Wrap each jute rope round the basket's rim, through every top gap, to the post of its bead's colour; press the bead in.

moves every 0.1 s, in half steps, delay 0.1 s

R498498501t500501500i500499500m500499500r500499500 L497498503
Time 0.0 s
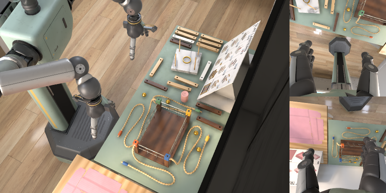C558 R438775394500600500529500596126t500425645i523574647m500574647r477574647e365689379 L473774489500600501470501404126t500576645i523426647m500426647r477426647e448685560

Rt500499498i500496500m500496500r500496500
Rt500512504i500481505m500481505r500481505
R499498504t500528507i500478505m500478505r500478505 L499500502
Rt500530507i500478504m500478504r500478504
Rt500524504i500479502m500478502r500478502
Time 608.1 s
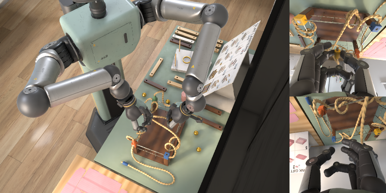C558 R482797397538590478550500586015t500483645i523519647m500516646r477479597e396708376 L508809408461591516462500407011t500514644i523475646m500486648r477522597e550714469

R499498502
hold
hold
R522508541500484500500
R547516579500470500500
R557522578500470500500
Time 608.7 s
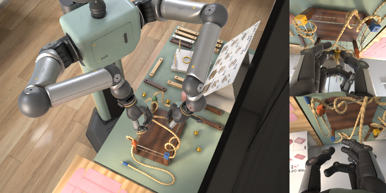C558 R485798402540590481543500590015t500483645i523519647m500516646r477479597e403708377 L508808408461591516462500407011t500514644i523475646m500486648r477522597e550714469

R557524557500478500500e570514511
R548528528500488500500
R536526504
R519516497
hold
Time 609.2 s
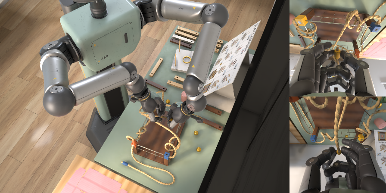C558 R498805412541590487531500595015t500483645i523519647m500516646r477479597e415712379 L509808409461591516462500407011t500514644i523475646m500486648r477522597e550714469

hold
hold
hold
hold
R498498501
hold
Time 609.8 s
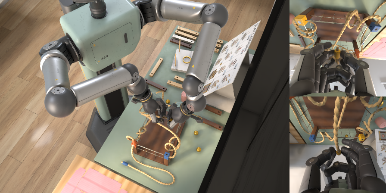C558 R499805412542590487531500595015t500483645i523519647m500516646r477479597e416712378 L509808408461591516462500407011t500514644i523475646m500486648r477522597e550714469

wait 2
R498498501t500507500i500484496m500488498
hold
Ri500485496
Ri500492498
Ri500495498
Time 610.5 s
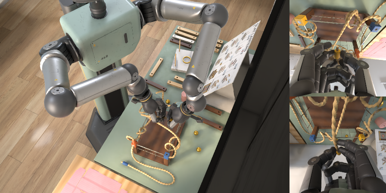C558 R498805412542590487531500595004t500488646i523504643m500509646r477479597e416712378 L508808408461591516462500407011t500514644i523475646m500486648r477522597e550714469

hold
hold
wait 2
Lt500509499m500494500
Lt500508498m500495499
Lt500507498m500495499
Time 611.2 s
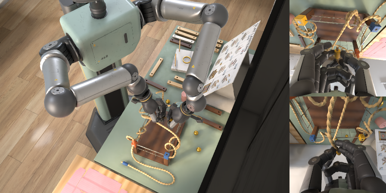C558 R498805412542590487531500595003t500488646i523501642m500509646r477479597e416712378 L508808408461591516462500407015t500517644i523475646m500484647r477522597e550714469

Lt500508500m500495500
Lt500504501m500497500
Lt500502502
Lt500499502
hold
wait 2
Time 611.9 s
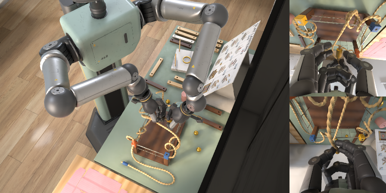C558 R498805412542590487531500595003t500488646i523501642m500509646r477479597e416712378 L508808408461591516462500407026t500523645i523475646m500479647r477522597e550714469

hold
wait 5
R494506513 L525490492
R491516526501502502500 L557490482499500498500
R499538541502504507500 L574520479496500491500
R511556549504506507500 L574558481494500486500
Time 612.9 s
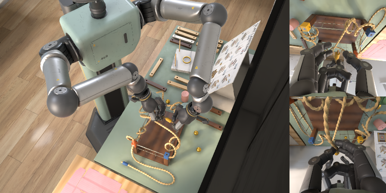C558 R497808415541590487532499595003t500488646i523501642m500509646r477479597e418713379 L516808406462591515462500407026t500523645i523475646m500479647r477522597e549713469

R517570544502504507500e571536520 L561580488495500488500
R513576528501502504500e556544513 L540584497496500493500e511558482
R508582515e541558503 L519584505497500495500e514564487
R503582503e526562497 L504580509
R496556484 L496554507
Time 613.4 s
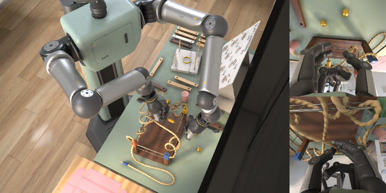C558 R501829423536593488534499594003t500488646i523501642m500509646r477479597e434724383 L529830404469594513462500408026t500523645i523475646m500479647r477522597e551724465

R490524470500500500500 L497526503
R483504462
R482496460
R488496474
L498498501
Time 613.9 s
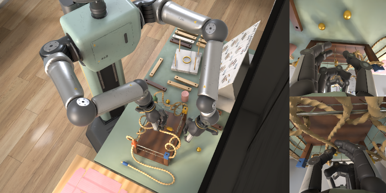C558 R499834415536593488534499594003t500488646i523501642m500509646r477479597e429729378 L529835404469594512462500408026t500523645i523475646m500479647r477522597e552729464

hold
hold
hold
hold
R503490497500508500500 L489508503501502502500
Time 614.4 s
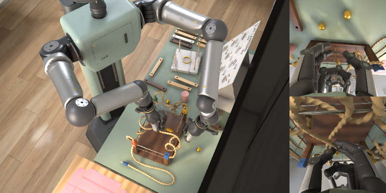C558 R499834414536593488534499594003t500488646i523501642m500509646r477479597e428729378 L529835404469594512462500408026t500523645i523475646m500479647r477522597e552729464

R510482492498514499500 L480518505
R517486490498514499500 L478520504503504505500
R519494491498510499500 L481514501503502505500
R522502489 L485508496503502505500
R524508488499502498500 L486504492502500507500
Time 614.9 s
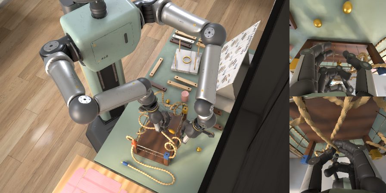C558 R503832412534592483543500590003t500488646i523501642m500509646r477479597e431728380 L524839405466593515460500408026t500523645i523475646m500479647r477522597e551732462

R524512488497500495500 L489502493
R525514490497500495500 L490500497501500504500
R525516490499500496500 L492498500502500507500
R523516492499500496500e508512502 L491500502502500507500
R514508495 L493500502501500504500
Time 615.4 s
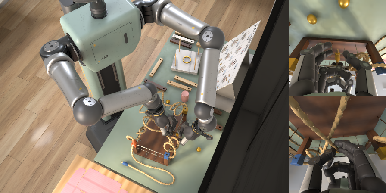C558 R510836409537591482543500590003t500488646i523501642m500509646r477479597e434732380 L522840403461591517460500408026t500523645i523475646m500479647r477522597e549734460

R504500499499500498500
hold
hold
hold
hold
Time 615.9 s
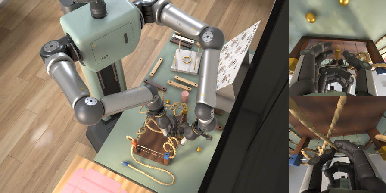C558 R511837408539590482543500590003t500488646i523501642m500509646r477479597e435732381 L521840403460590517460499408026t500523645i523475646m500479647r477522597e549735460

L493502504503500503500
L486506506504498507500
L488506505
hold
hold
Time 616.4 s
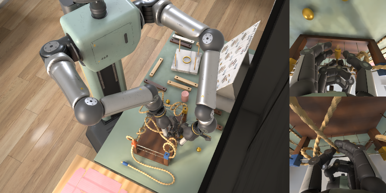C558 R511837408539590482543500590003t500488646i523501642m500509646r477479597e435732381 L520841404457588518461500408026t500523645i523475646m500479647r477522597e549737459

hold
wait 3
Lt500498500m500502500
Lt500494500m500507500
Lt500494500
Lm500507499
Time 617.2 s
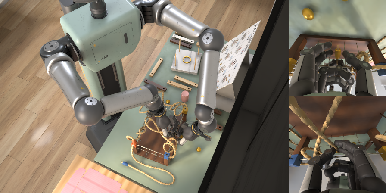C558 R511837408539590482543500590003t500488646i523501642m500509646r477479597e435732381 L520841404457588518461500408023t500521645i523475646m500481647r477522597e549737459

Lm500508498
Lm500508498
Lm500508498
Lt500497499m500508498
Lt500496499m500508498
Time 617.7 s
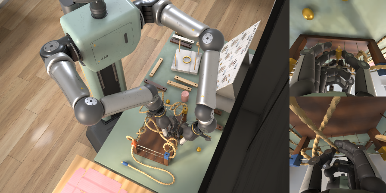C558 R511837408539590482543500590003t500488646i523501642m500509646r477479597e435732381 L520841404457588518461500408011t500518646i523475646m500489646r477522597e549737459

Lt500494498
Lt500493497
Lt500491496
hold
Lt500508501m500494500
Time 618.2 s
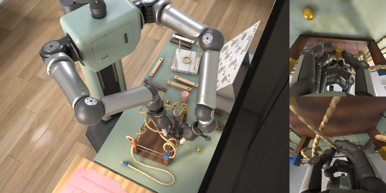C558 R511837408539590482543500590003t500488646i523501642m500509646r477479597e435732381 L520841404457588518461500408006t500515644i523475646m500491646r477522597e549737459

Lm500494501
Lt500511502m500493501
Lm500493501
Lm500493500
Lm500493500
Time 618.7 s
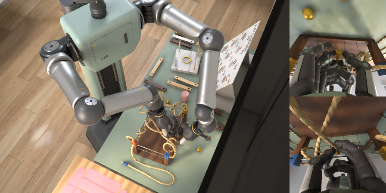C558 R511837408539590482543500590003t500488646i523501642m500509646r477479597e435732381 L520841404457588518461500408017t500522645i523475646m500487646r477522597e549737459

Lm500494500
hold
hold
hold
L499496502
L499494502
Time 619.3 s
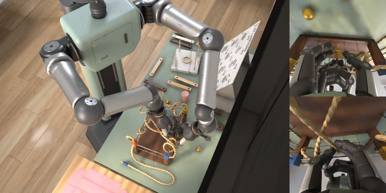C558 R511837408539590482543500590003t500488646i523501642m500509646r477479597e435732381 L520841404457588518461500408026t500523645i523475646m500479646r477522597e549737459

L499494502
hold
hold
hold
Lt500493500m500506500
hold
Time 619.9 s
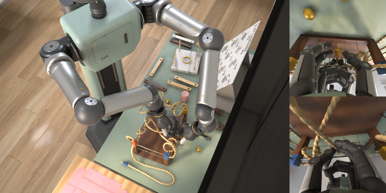C558 R511837408539590482543500590003t500488646i523501642m500509646r477479597e435732381 L520841404457588518461500408025t500522645i523475646m500479646r477522597e549736459

Lt500494500m500506500
Lm500507499
Lm500507499
Lm500507499
Lt500498500m500507499
